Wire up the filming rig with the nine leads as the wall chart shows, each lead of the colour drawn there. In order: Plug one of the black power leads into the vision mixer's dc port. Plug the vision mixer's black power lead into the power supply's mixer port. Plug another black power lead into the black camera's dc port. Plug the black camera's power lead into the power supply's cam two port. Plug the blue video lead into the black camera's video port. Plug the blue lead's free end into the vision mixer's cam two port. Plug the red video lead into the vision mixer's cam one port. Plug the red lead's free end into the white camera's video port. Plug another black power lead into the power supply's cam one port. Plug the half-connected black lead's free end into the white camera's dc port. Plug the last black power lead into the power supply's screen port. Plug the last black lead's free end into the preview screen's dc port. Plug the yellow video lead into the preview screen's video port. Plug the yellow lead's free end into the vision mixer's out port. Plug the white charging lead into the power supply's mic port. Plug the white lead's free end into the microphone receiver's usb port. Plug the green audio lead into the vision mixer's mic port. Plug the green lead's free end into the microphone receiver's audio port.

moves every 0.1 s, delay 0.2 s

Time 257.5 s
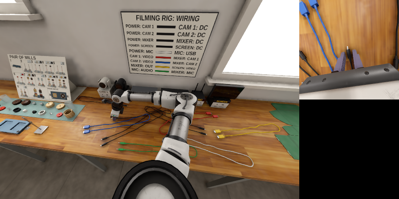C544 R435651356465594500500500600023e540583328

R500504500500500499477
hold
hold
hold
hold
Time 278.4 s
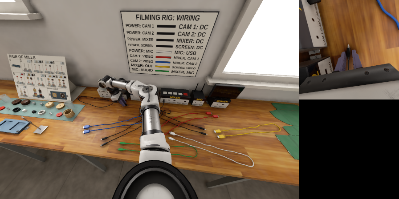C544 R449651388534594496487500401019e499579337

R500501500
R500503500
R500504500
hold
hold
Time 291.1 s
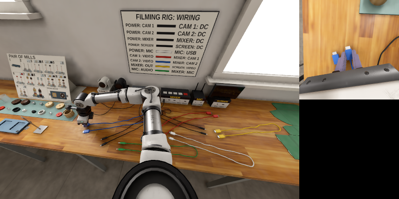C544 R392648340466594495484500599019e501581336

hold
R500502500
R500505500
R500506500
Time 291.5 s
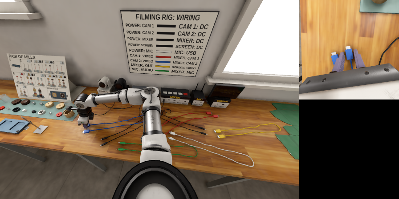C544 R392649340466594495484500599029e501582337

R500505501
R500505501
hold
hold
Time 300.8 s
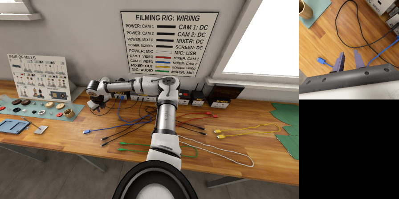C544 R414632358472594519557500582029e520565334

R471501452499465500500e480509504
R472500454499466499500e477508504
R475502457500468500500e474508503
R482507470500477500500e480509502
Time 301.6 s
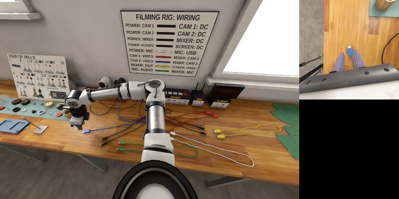C544 R396634329466594494484500599029e505571336

hold
R501512501500500500503
R502524502
R503531502
R502528502
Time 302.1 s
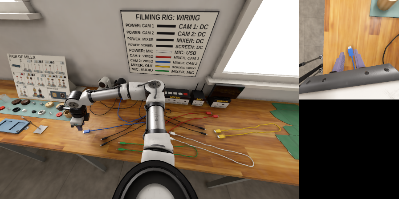C544 R396636329466594494483500599029e505572336

R501523500e500509500
R500517500
R500509500
hold
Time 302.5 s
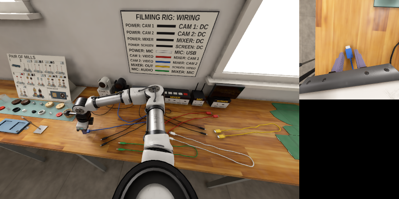C544 R396647329466594494483500599032e505579336

hold
R500500500
hold
R500500500500500500468
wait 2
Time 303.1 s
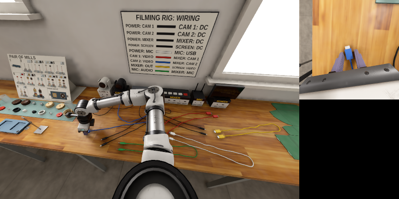C544 R396650329466594494483500599032e505580336

hold
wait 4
R500498500
R500492500
hold
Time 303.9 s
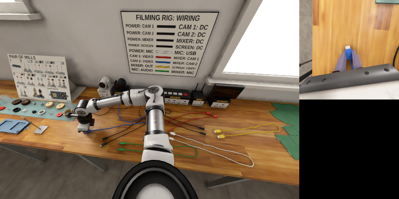C544 R396650329466594494483500599019e505580336

R500501500
R500508500500500500510
hold
hold
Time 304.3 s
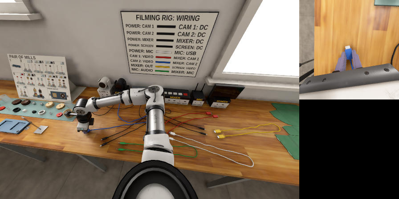C544 R397648329466594494483500599019e505579337

hold
hold
hold
R500502500
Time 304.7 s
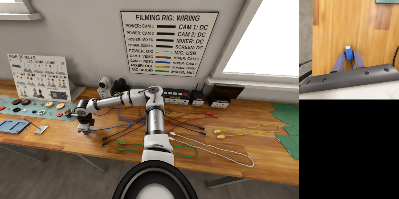C544 R397650329466594494483500599029e505580337

R500504500
R500506500
R500505500
R500506500
hold
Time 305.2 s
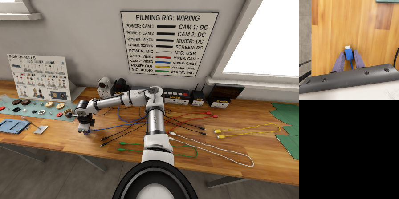C544 R396651329466594494483500599029e505581337

hold
R500503500500500500491
R500501500500500500471
R500500500
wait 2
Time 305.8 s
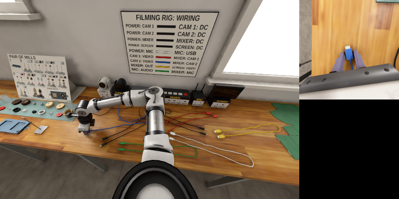C544 R397651329466594494483501599023e506581336

R500498500
R500489499e499489501
R500478499
R501469500
R504466502500501500500
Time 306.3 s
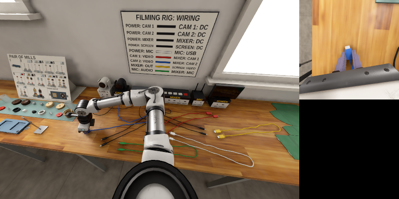C544 R397649329466594494483500599019e506580336

R515469505500506500500
R529475509500511499500e529480496
R543485514500516500500
R551494517500518500500
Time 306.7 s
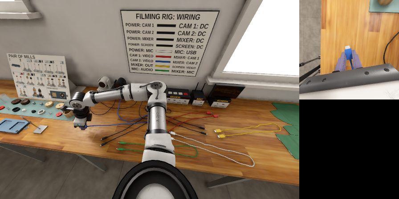C544 R399636330466594495486500599019e509572336

R556501518500520500500e553495486
R557501518500520499500e551493483
R557501517500521499500e551491479
R556501517500521500500e549494476
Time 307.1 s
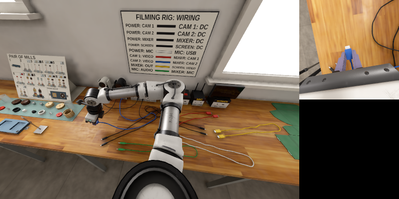C544 R418633336465594504510500599019e528569332

R556501518500520500500e546496474
R556500518500520500500e543495472
R557501518500520499500e541495470
R557500517500521499500e539495468
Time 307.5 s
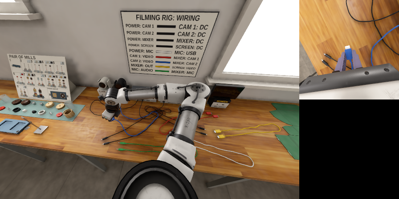C544 R440633343468594513538500592019e548567323

R557500517500521499500e537497467
R557500517500521500500e533497466
R557500517500520500500e529496466
R557500517500520500500e528497465
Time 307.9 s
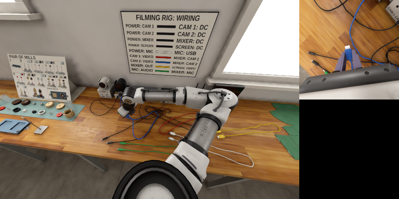C544 R463633350473594522563500578019e564565310

R557500516500520500500e523498467
R558500516500521499500e521498468
R558500516500521499500e518498470
R557500516500521500500e516498471
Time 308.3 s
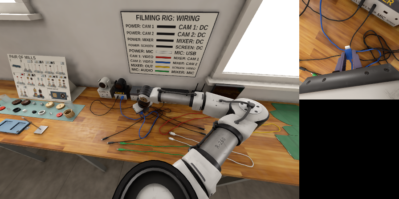C544 R486633357480594528582501557019e575564296

R557500516501521500500e513497473
R558500515501521499500e511499476
R558499516500520499500e510499478
R557499515500520500500e507499482
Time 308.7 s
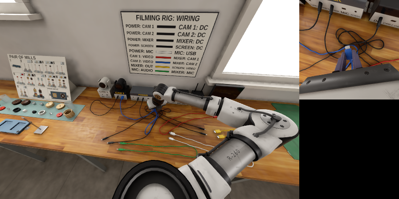C544 R509633363489594533595501531019e582563284

R557500515500521500500e505500486
R555502516501520499500e504500489
R543510518501515499500e501505499
R529519520500510500500e499512508
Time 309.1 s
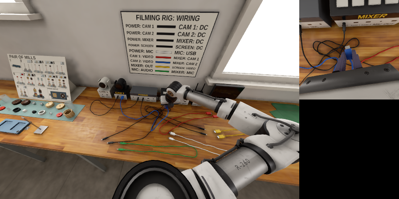C544 R533633369499594534600500503019e585563276

R514523519e497515514
R506521515e497512512
R501512508501500499500
hold
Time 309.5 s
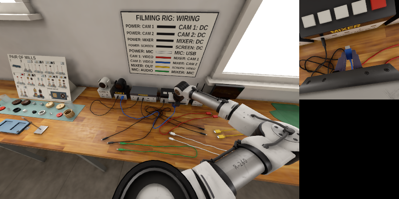C544 R546640376504594533599500487019e585568278

hold
hold
hold
R502499507500500501500
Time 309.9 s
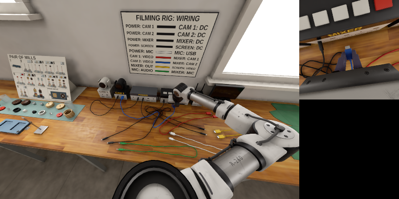C544 R546643378505594534599500487019e584569280

R505499513
R505499515500500501500
R503500513
R501500512
R501500511
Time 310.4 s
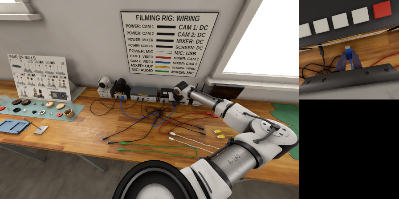C544 R548643382504594534599501487019e584570282

R501500510
R501500508
R500499507
hold
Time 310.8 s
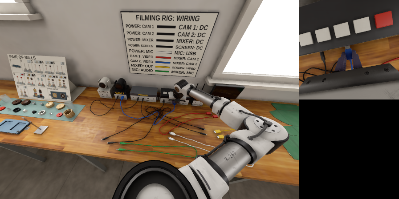C544 R548643386504594533599501487019e582571285

hold
hold
R500499508
R500499511
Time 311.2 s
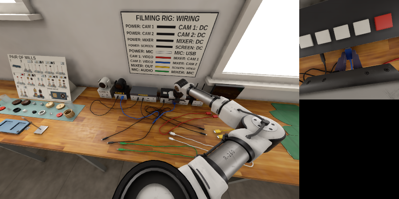C544 R549643387504594533599501487019e582571287

R500499511
hold
R500499507
hold
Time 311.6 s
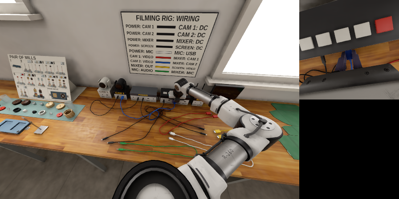C544 R549643388504595532599501487019e581572288

hold
R499499503e501496497
R499499499
hold
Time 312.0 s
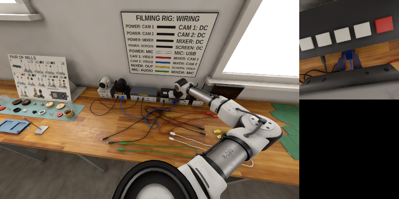C544 R549643388504595532599501487019e581572288

hold
hold
R499499499500499500510
hold
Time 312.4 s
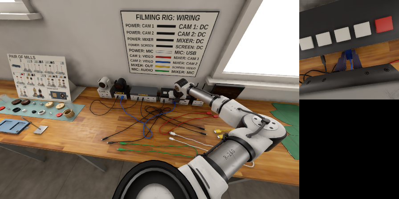C544 R549642388504594534599501487019e581570287

hold
R499499499
hold
hold
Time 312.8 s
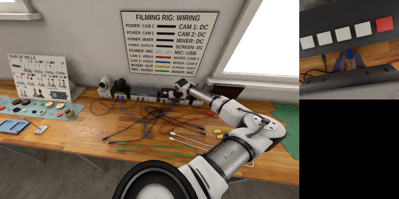C544 R549642388504594534599500488029e582570287

R500490496
R501479492500501500500
R507472489500506500500
R516473487500512500500e504481486
R530483481500521500500e506482480
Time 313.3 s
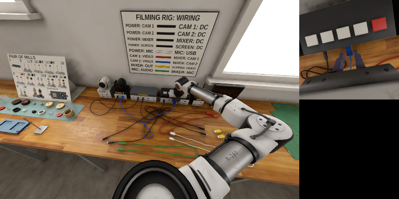C544 R549637386504594534599501487029e582568285

R543492475501528500500e508487475
R549500472500533500500e508492475
R550500474500534500500e506493478
R549500477500534499500e504495484
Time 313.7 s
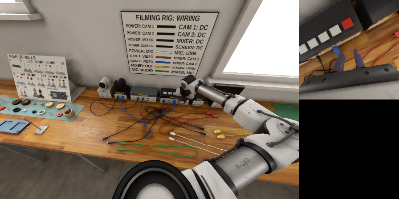C544 R562631378514594532590501457029e585562277

R550500480500534499500e503497488
R551499485500534499500e501497495
R551499488500534500500e499497501
R550499493500533500500
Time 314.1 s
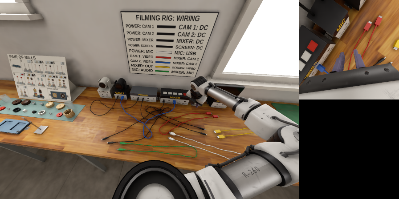C544 R582631369527594521561501420029e587561270

R550499496500533499500
R547500497500532499500
R542501498500529500500e495504518
R529507499500519500500e496505515
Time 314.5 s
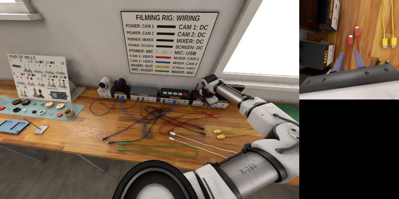C544 R602631366534594506518500402029e586561272

R515513500500509499500
R503512500500503499500
R501505500
hold
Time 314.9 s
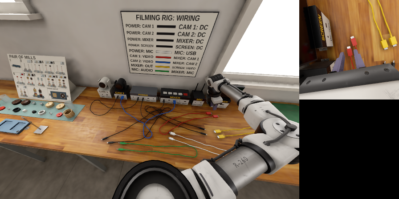C544 R612635365534594498495500400029e585563277

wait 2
R498510501500500500503
R496520502
R495528503
R497528503
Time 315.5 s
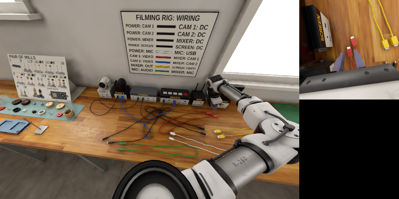C544 R612636365534594498494500400029e585565278

R498524502
R499520500e500509502
R499516500e499504502
R500513500e500506501
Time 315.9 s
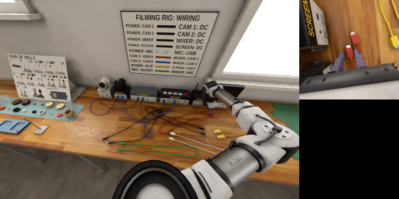C544 R611647366534594498494500400032e585571280

R500508500e500505501
hold
hold
hold
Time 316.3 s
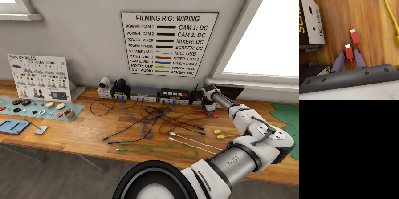C544 R610653366534594498494500400032e585574280

hold
R500504500
R500505500
R500506500
hold
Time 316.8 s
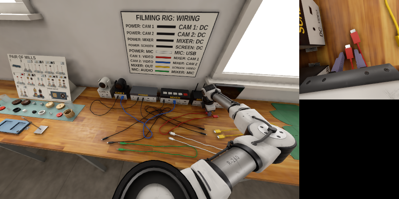C544 R610652366535594498494500400032e585573280

hold
R500505500499500501488
R500504500499500501468
hold
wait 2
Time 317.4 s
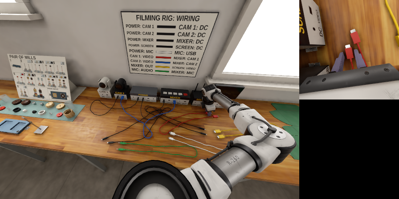C544 R610652366534594498494500400028e585573280

R500502497
R500492497
R500481498
R500469500
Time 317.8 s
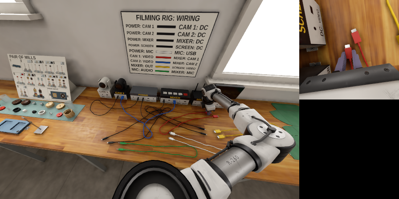C544 R610652367534594498494500400019e585573280

R498465500e499478496
R491465500500495500500
R482467501500490500500
R469478501500482500500
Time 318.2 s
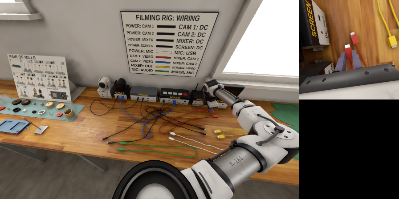C544 R610642366534594498494500400019e585568279

R460490501499477500500
R454499502499473500500e502492489
R453501503500473500500e501493493
R453501502500473500500e501495494
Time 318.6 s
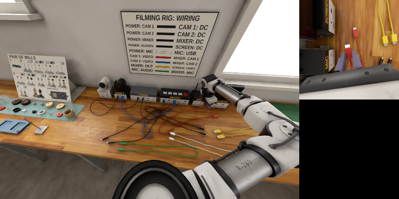C544 R599632366534594505516500401019e585562275

R453501502499473501500e501498496
R453501503499473501500e500499499
R452501505499473501500e500500501
R452501506500472500500e499501504
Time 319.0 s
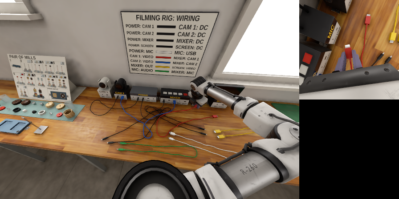C544 R581632368530594518551500414019e586560272

R452501506500472500500e499501505
R452501506500473500500e498501507
R452500507500473501500e497503510
R452501507499473501500e496503513
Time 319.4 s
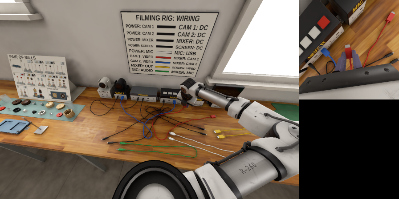C544 R561633370522594528580499440019e585560273

R454502508499474501500
R463511512500478500500
R475520516500484500500
R488524517500492500500
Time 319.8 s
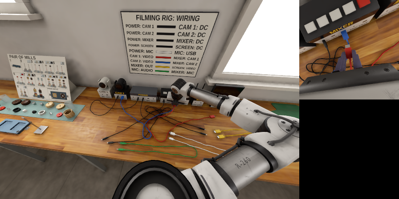C544 R542633373510594533596500473019e584561278

R497520515
R501512508
Re499500502
R500500500
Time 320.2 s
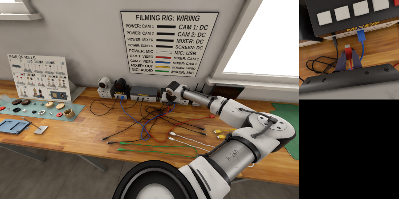C544 R535641379505594534599500487019e582567285

hold
hold
R503501506500499501500
R506502511
